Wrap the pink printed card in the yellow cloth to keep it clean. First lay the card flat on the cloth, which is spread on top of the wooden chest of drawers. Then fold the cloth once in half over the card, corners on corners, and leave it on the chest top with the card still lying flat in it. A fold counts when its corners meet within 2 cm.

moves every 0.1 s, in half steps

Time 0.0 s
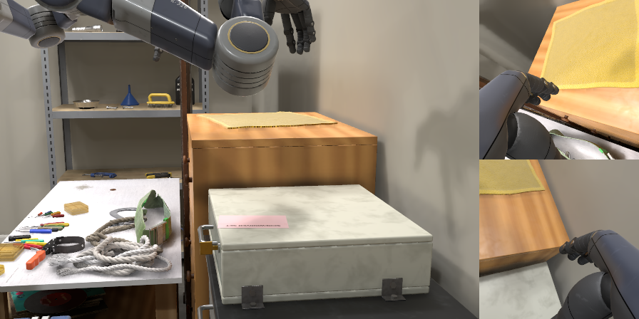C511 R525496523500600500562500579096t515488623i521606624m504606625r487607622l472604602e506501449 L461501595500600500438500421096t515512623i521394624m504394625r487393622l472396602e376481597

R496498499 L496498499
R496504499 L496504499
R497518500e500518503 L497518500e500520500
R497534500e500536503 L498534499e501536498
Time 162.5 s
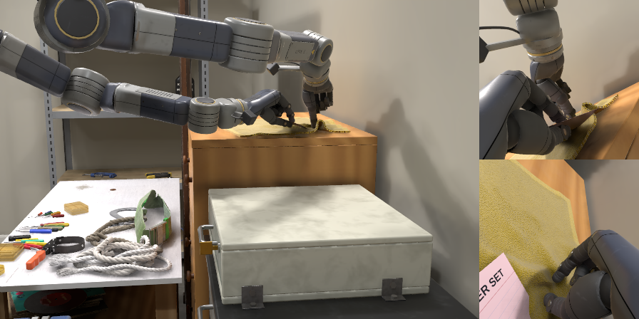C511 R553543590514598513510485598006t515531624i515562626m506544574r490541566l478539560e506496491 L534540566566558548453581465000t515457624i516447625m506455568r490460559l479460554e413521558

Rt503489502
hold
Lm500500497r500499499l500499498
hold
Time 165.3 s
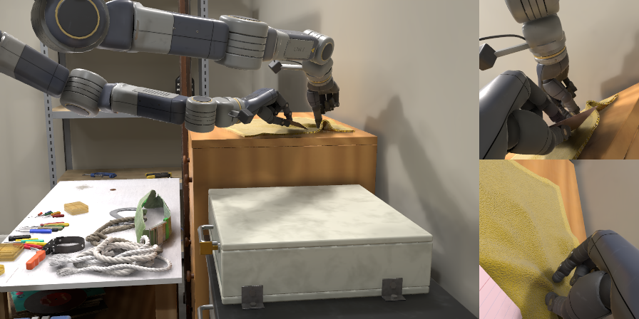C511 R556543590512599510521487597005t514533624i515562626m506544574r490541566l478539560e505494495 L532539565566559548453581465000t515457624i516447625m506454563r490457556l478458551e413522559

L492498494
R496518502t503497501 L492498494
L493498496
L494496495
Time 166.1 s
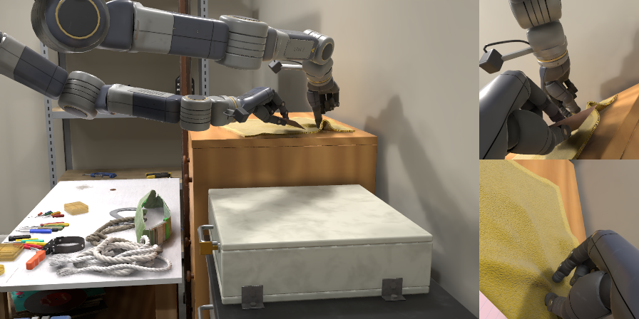C511 R556543591513599510521487597005t514532624i515562626m506544574r490541566l478539560e505494495 L530538562566559547453581465000t515457624i516447625m506454564r489457556l478458551e411523560

Rt503496501
hold
hold
Rt504496501
hold
L500502503
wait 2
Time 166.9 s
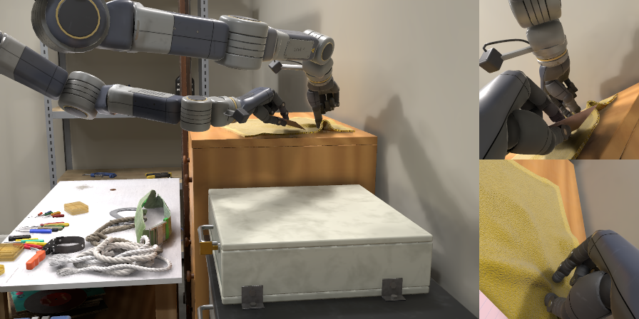C511 R557543591513599510521487597006t514532624i515562626m506544574r490541566l478539560e505494495 L530538562566559548453581465000t515457624i516447625m506454564r489457556l478458551e411523559

R496512499
R496506499
R496492499e501492496
R494478498t503494502i500502500e502484494
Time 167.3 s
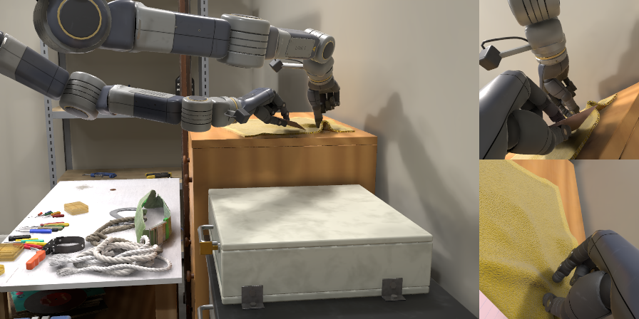C511 R557542591512599510521488597007t516531624i515562626m506544574r490541566l478539560e505493494 L531538563566559547453581465000t515457624i516447625m506454564r489457556l478458551e411523559

R497464487502502501500 L496496499
R502456473500506503500t499497500i500504500 L494494498
R506456458499508507500t498500499 L494490495
R509456451500510510500t497501499 L492486494e502490507
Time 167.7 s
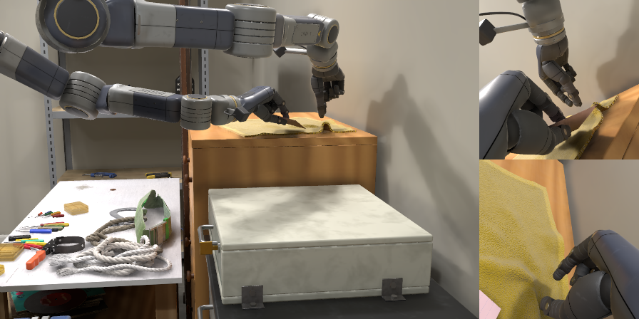C511 R558534586510599510525488596013t517526625i515565626m506544575r490541566l478539560e508489489 L530537562566559547453581465000t515457624i516447625m506454563r489457556l478458551e411523560

R510460446500512510500t498499499i500503500 L491480492e501492508
R512462445498512509500i500503500 L491474492e499502502
R513470440498512509500t500498500 L489470491
R510478438499512507500 L488472490
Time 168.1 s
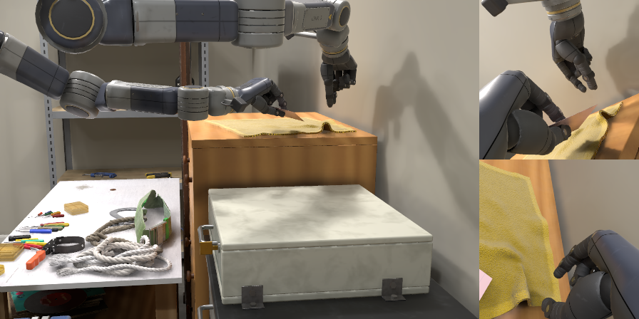C511 R562526572503600508536491593016t515525624i515568626m506544575r490541566l478539560e511485478 L529532560566559547453581465000t515457624i516447625m506454564r489457556l478458551e411523561

R509486435499510507500t500499500e509490451 L486472491e496506499
R510490434499510507500 L484472494500498500500e494514495
R511492436498512506500 L477474499499496502500e494512498
R510492441499510504500 L472474503499494502500e493504505
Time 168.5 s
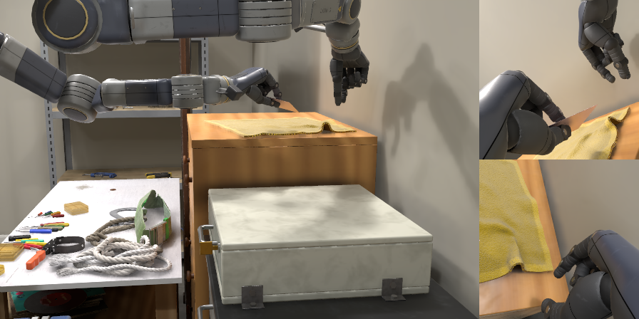C511 R565524557499600507544494590017t515524624i515568626m506544575r490541566l478539560e513483466 L525526559564560548453580464000t515457624i516447625m506454564r489457556l478458551e409525561

R506492455500508503500 L469474506499492502500
R502494473 L468478507499492502500
R497496487499502502500 L469482516500490500500
L467486525500488500500
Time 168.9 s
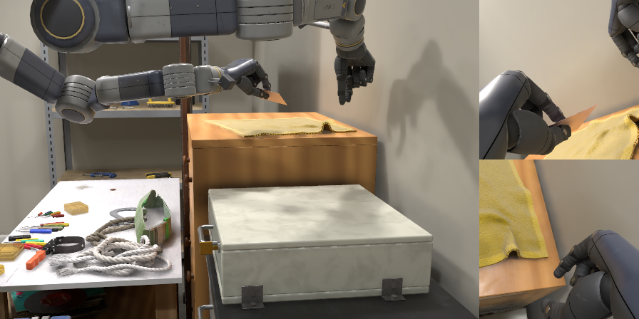C511 R565524552498600507547495588017t515524624i515568626m506544575r490541566l478539560e513483460 L519522562560560552455580460000t515457624i516447625m506454564r489457556l478458551e407526563

L467490530499486502500
L466494535499486502500
L468494536499486502500e491500511
L471494533500486500500e494498511
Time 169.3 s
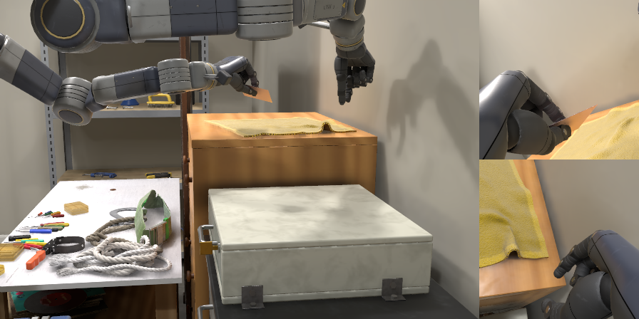C511 R565524552497600507547495588017t515524624i515568626m506544575r490541566l478539560e513482460 L512520570554562558458579455000t515457624i516447625m506454564r489457556l478458551e405527565

L477496525500488500500
L485498516
L491496508500496500500
L494498501500498500500
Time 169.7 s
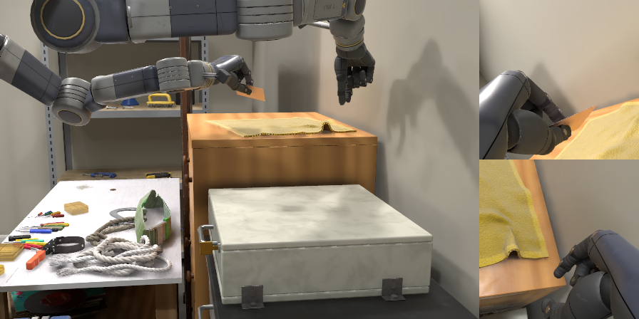C511 R565524552497600507547495588017t515524624i515568626m506544575r490541566l478539560e513483460 L509520573551562560461579453000t515457624i516447625m506454564r489457556l478458551e404527566

hold
hold
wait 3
R494498501 L494496501
hold
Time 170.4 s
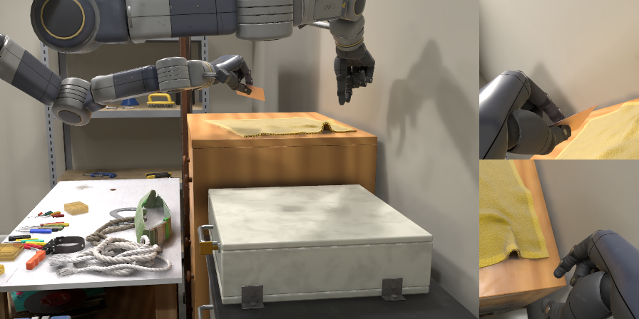C511 R565524552497600507547495588017t515524624i515568626m506544575r490541566l478539560e513483460 L509520573551562560460579453000t515457624i516447625m506454564r489457556l478458551e404527566

L496498499
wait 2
L498502509500496500500
L500506518500492500500t505478490i504518492
L503512534500484500500
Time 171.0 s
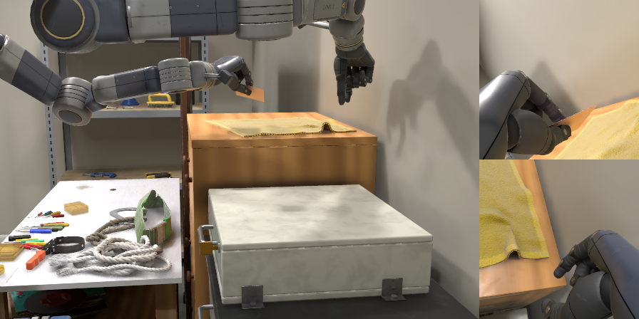C511 R565524552497600507547495588017t515524624i515568626m506544575r490541566l478539560e513483460 L509521575549562562462579451000t516457624i516447625m506454564r489457556l478458551e404527565

L506518546500478500500
L508522553500474500500
L507522555501474498500e528488472
L508522553501474498500e529486467
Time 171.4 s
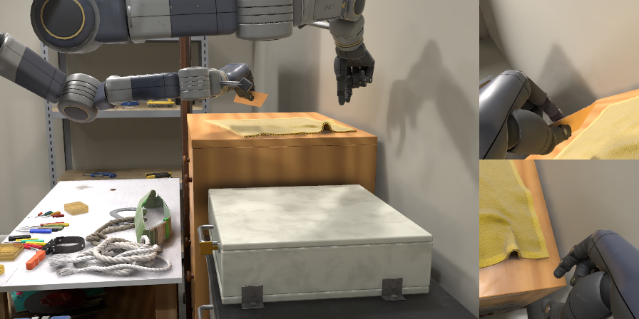C511 R565524552497600507547495588017t515524624i515568626m506544575r490541566l478539560e513483460 L511525586538562569470579446000t516457624i516447625m506454563r489457556l478458551e409525561

L506524549500476500500
R496496499 L502524535500482500500
L501524521500488500500
L498524509
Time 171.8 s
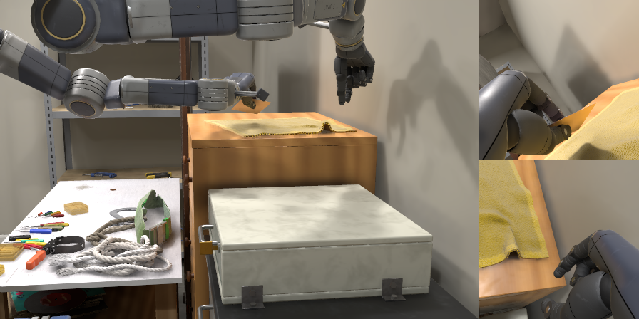C511 R565524552497600507547495588017t515524624i515568626m506544575r490541566l478539560e513483460 L513532596526562574480579442000t516457624i516447625m506454563r489457556l478458551e415521555

L494522501
L494518498
L495508496
L497502497
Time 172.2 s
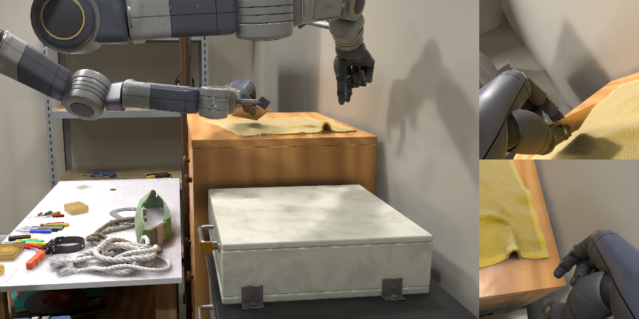C511 R565523552497600507547495588017t515524624i515568626m506544575r490541566l478539560e513483460 L513536596526562574480579442000t516457624i516447625m506454563r489457556l478458551e415522554

L496500499
hold
hold
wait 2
L496500499t503483493i502514495
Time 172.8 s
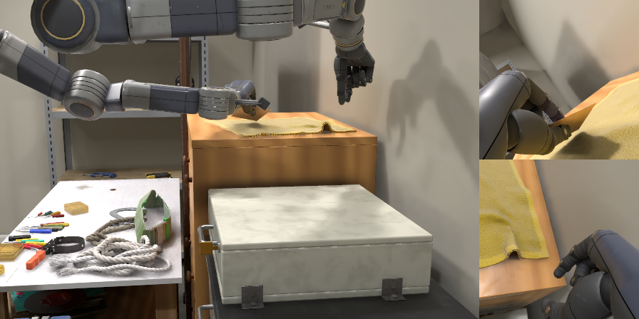C511 R565524552497600507547495588017t515524624i515568626m506544575r490541566l478539560e513483460 L513536596526562574480579442000t516457624i516447625m506454564r489457556l478458551e415522554

L496504499t502488496i501509497
Lt501496499i501503499
Lt500501500i500500499
L497500500t500501500i500498500
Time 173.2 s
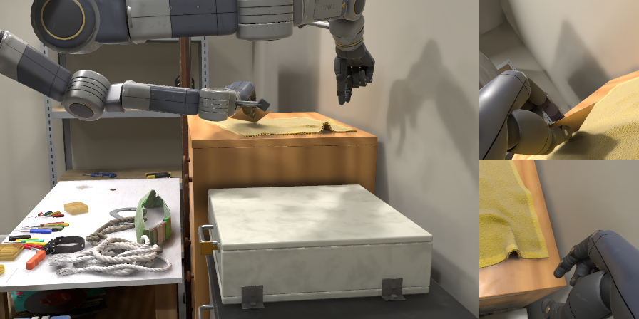C511 R565524552497600507547495588017t515524624i515568626m506544575r490541566l478539560e513483460 L513537595526562574480579442000t516458625i516446625m506455563r489457556l478458551e415523553

hold
Li500499500
Lt500502499i499498499
hold
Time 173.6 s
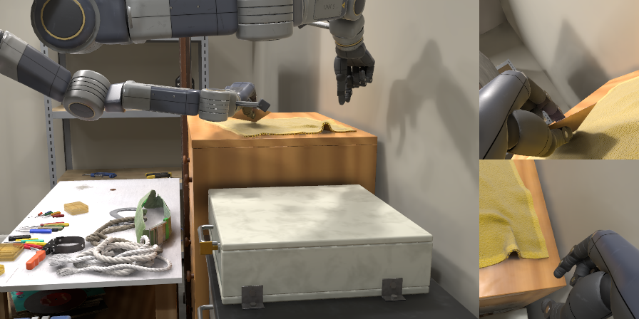C511 R565524552497600507547495588017t515524624i515568626m506544575r490541566l478539560e513483460 L513537596526562574480579442000t516460624i516444624m506455563r489457556l478458551e415523553

hold
Lt500503500i500500501m500501503r500502502l501502502
Lt500505501i500498501m500502504r500501504l501502505
Li500498501m500501507r501503505l500501504
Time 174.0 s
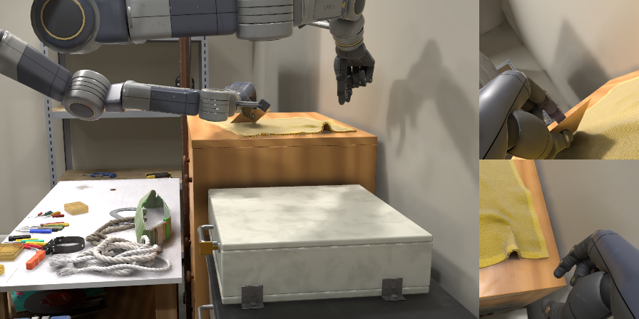C511 R565524552497600507547495588017t515524624i515568626m506544575r490541566l478539560e513483460 L513537596526562574480579442000t515464624i516442625m506457566r490459559l479460554e415523553

Lt499505500i499496500r500501506l500499504
Lm500500503l500501504
Lm500500502r500499503l501501504
Lt500501500m500500502r500500502
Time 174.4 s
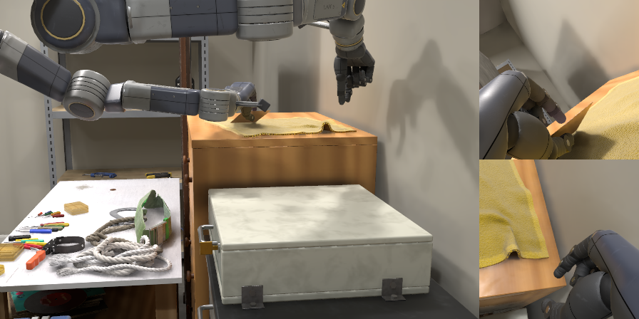C511 R565524552497600507547495588017t515524624i515568626m506544575r490541566l478539560e513483460 L513537596526562574480579442005t515468624i515439625m507457571r490459564l479461559e415523553

L496500499t501501500i500498500m500500502r500500502
L496502499m500500502
L494504498t500501500m500500502
L494506498
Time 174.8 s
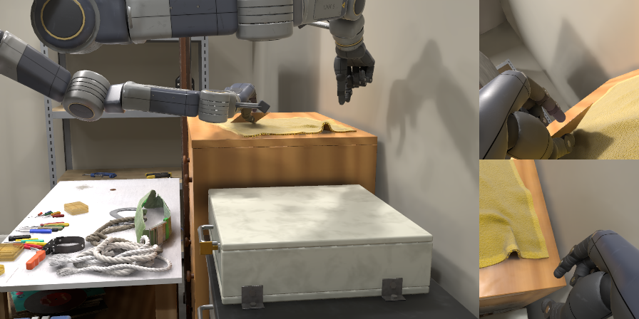C511 R565524552497600507547495588017t515524624i515568626m506544575r490541566l478539560e513483460 L513538595526562574480579442007t515469624i516437625m507457574r490460566l479461559e415523553

L496506499
hold
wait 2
L495500496
L494502492
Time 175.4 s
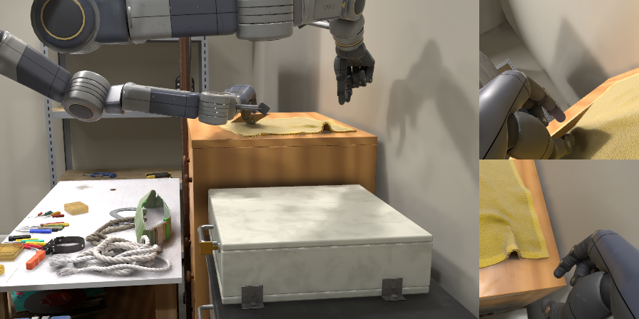C511 R565524552497600507547495588017t515524624i515568626m506544575r490541566l478539560e513483460 L513539595526562574480579442007t515469624i516437625m507457574r490460566l479461559e415523553

L492504488
L490504484
L488502480
L488500477
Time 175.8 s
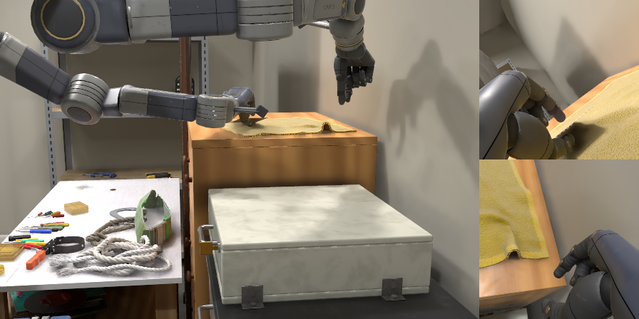C511 R565524552497600507547495588017t515524624i515568626m506544575r490541566l478539560e513483460 L511540592526562574480579442007t515469624i516437625m507457574r490460566l479461559e414525552

L488498474
L488498474e500500497
L488496474
L488498477
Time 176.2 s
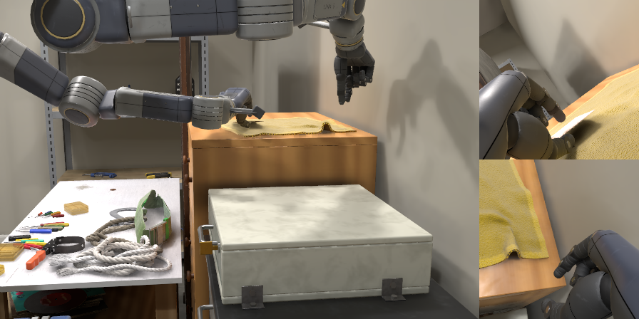C511 R565523552497600507547495588017t515524624i515568626m506544575r490541566l478539560e513482460 L509540586526562574480579442007t515469624i516437625m507457574r490460566l479461559e413526552

L489500476
L488498474
L488496474
L488494474
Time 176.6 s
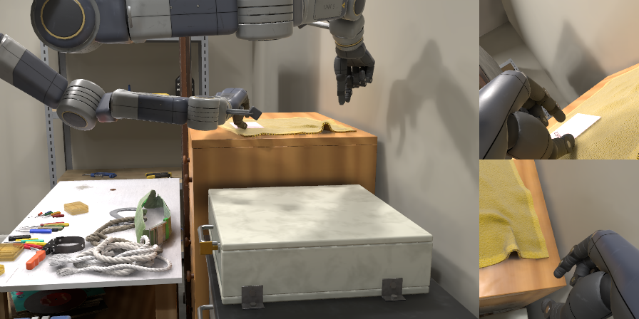C511 R565524552497600507547495588017t515524624i515568626m506544575r490541566l478539560e513483460 L508540581526562574480579442007t515469624i516437625m507457574r490460566l479461559e413528550

L485486475
L483476473
L478464477e498498509
L473456483e497496516
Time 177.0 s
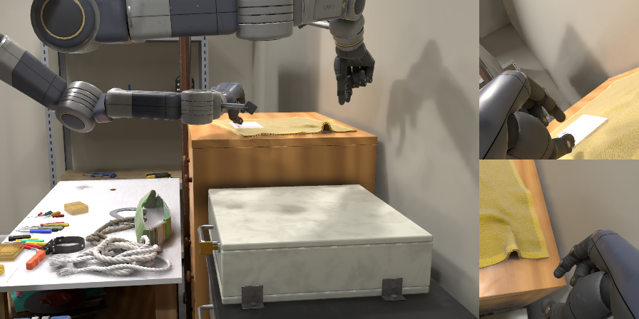C511 R565524552497600507547495588017t515524624i515568626m506544575r490541566l478539560e513483460 L504535575526562574480579442007t515469624i516437625m507457574r490460566l479461559e412529551

L475458487
L482470490
L488484495
hold
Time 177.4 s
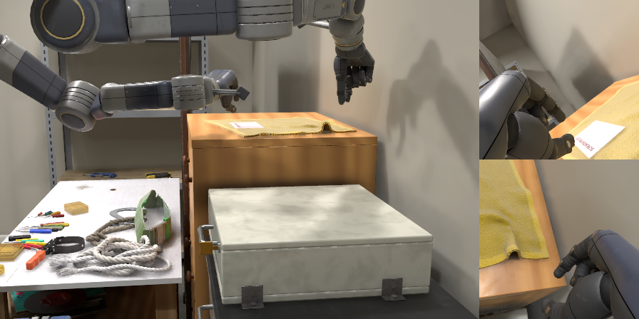C511 R565523552497600507547495588017t515524624i515568626m506544575r490541566l478539560e513483460 L501528573526562574480579442007t515469624i516437625m507457574r490460566l479461559e411529553

hold
hold
R497498503500508500500i500501500 L488496505500498500500
R499498507500518503500t500499500i500502500 L474492512500496500500
R499498514503530505500 L454486522498494499500
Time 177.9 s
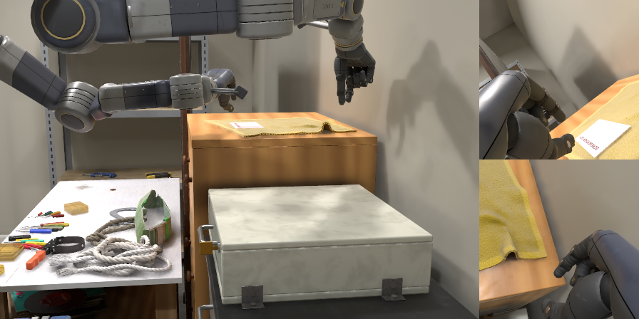C511 R566524553497600508552495585017t515524624i516569626m506544575r490541566l478539560e513482461 L498528574524562575480579441007t515469624i516437625m507457574r490460566l479461559e410530554

R499500520505542507500t500498500 L436480533497490500500e465528518
R501500524505548507500 L420478543499488502500
R501498524506552508500t500498500i499502500e496474527 L411476549499486502500
R501500524509554508500e496474533 L408474549497484500500e455532514
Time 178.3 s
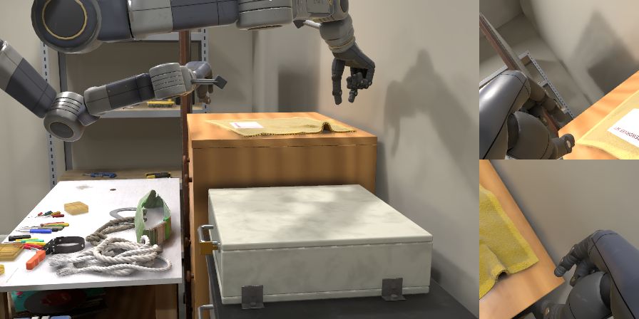C511 R566524558495599513579496562020t515522624i515571626m506544575r490541566l478539560e512477465 L482523583518563575485577438007t515469624i516437625m507457574r490460566l479461559e400536559

R502500523508554506500e494480539 L408474549497484500500
R502504523509554505500e493486543 L408476549499484502500
R502508523510554503500e492490548 L407478550500484500500e453532498
R501514524510554503500e489496551 L406484552498484499500
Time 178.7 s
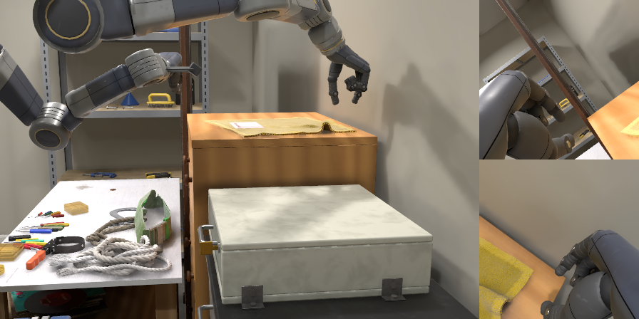C511 R568525564498598522597497525021t515522624i515572626m506544575r490541566l478539560e511473473 L462518594509565576492576436007t515469624i516437625m507457574r490460566l479461559e390543561

R499516523510554503500e487500560 L403490552497484500500
R499518523512552502500 L400494553497484500500
R499518523510552500500 L399498554497482500500
R499518523510552500500 L399500554497482500500
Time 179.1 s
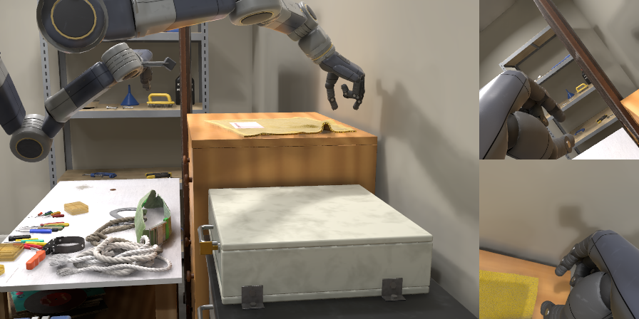C511 R569530569506595529599498485021t515522624i515572626m506544575r490541566l478539560e508474485 L440517606500567574500574433007t515469624i516437625m507457574r490460566l479461559e377549560

R499518523510548498500 L399500554497484500500
R497512516507536498500 L399500554497484500500e448518491
R496506507504522498500 L399500554497482500500e451514491
R499502502503512500500 L399500554498482499500e456512487
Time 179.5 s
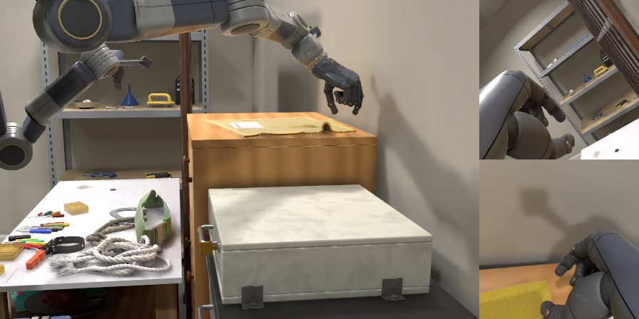C511 R570533574516594531591499458021t515522624i515572626m506544575r490541566l478539560e504478497 L417517619491569572509573432007t515469624i516437625m507457574r490460566l479461559e366554558

L400498553500484500500
L400498553497484500500
L402500554497484500500
L411500549498486499500
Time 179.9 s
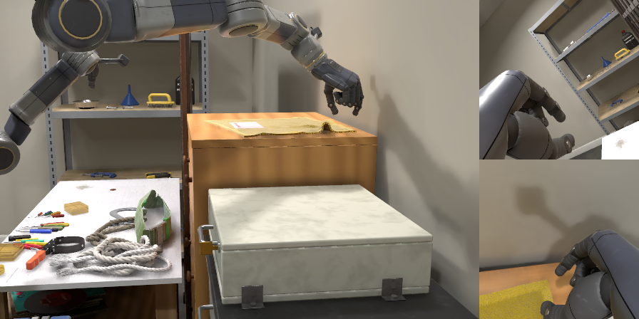C511 R570533574516594532590499456021t515522624i515572626m506544575r490541566l478539560e503478498 L395517631482570569517571432007t515469624i516437625m507457574r490460566l479461559e358556554

L423498540498488499500
L444498527500490500500
L466500516500494500500
L485500506
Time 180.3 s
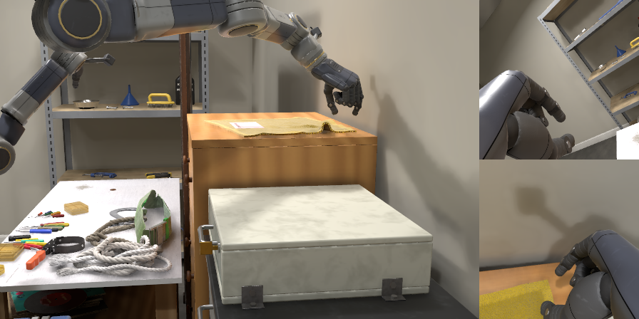C511 R570533574516594532590499456021t515522624i515572626m506544575r490541566l478539560e503478498 L382518638478571567522571433007t515469624i516437625m507457574r490460566l479461559e355557553

L496498499
hold
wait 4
R498498496 L500500497
hold
